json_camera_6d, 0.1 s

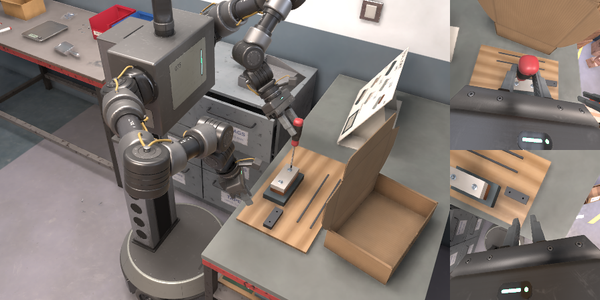R 69 143 1301, 43 66 62, 7 65 -75, 22. L 224 -68 1385, 58 81 12, -57 50 -65, 32. Base. Camera 1114, 0 -75 -66
{"right": {"position": [0.069, 0.143, 1.301], "rotation": [0.902, -0.366, -0.230, 0.073, 0.653, -0.754], "gripper": 0.022}, "left": {"position": [0.224, -0.068, 1.385], "rotation": [0.583, -0.307, -0.752, -0.572, 0.502, -0.649], "gripper": 0.032}, "base": [0.000, 0.000, 0.000]}

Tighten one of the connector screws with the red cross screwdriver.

{"right": {"position": [0.069, 0.143, 1.301], "rotation": [0.902, -0.366, -0.229, 0.073, 0.653, -0.754], "gripper": 0.022}, "left": {"position": [0.220, -0.066, 1.388], "rotation": [0.544, -0.274, -0.793, -0.614, 0.514, -0.599], "gripper": 0.020}, "base": [0.000, 0.000, 0.000]}
